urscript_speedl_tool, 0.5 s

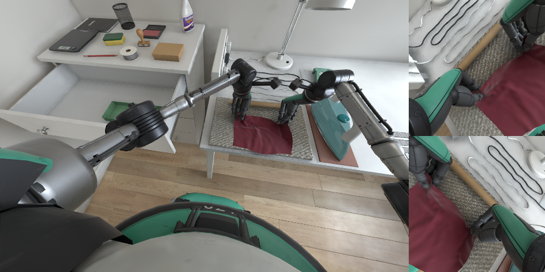R 326 488 343, -11 89 -44, -10 43 90, 0, tips 19 44 124, 22 54 127, 4 42 123, -13 47 122, -27 49 109. L 157 489 370, -6 89 -45, -38 -44 -81, 0, tips 15 -40 125, 21 -52 126, 4 -48 125, -13 -47 122, -28 -49 110. Base. Camera 533, -2 87 49, 100 2 0

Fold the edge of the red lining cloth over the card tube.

speedl(in_tool([-0.006, 0.022, -0.017, -0.05, -0.01, 0.00]), a=5) # right
rq_move(165) # right
set_thumb([-0.003, -0.072, 0.010]) # right
set_index([0.002, 0.064, 0.008]) # right
set_middle([-0.001, 0.051, 0.004]) # right
set_ring([0.000, 0.050, 0.001]) # right
set_little([-0.003, 0.043, 0.000]) # right
speedl(in_tool([-0.007, -0.022, -0.017, 0.05, -0.01, 0.00]), a=5) # left
rq_move(144) # left
set_thumb([-0.004, 0.088, 0.015]) # left
set_index([0.002, -0.072, 0.009]) # left
set_middle([0.000, -0.062, 0.006]) # left
set_ring([0.000, -0.059, 0.000]) # left
set_little([0.000, -0.056, 0.000]) # left
set_base([0.000, 0.000, 0.000])
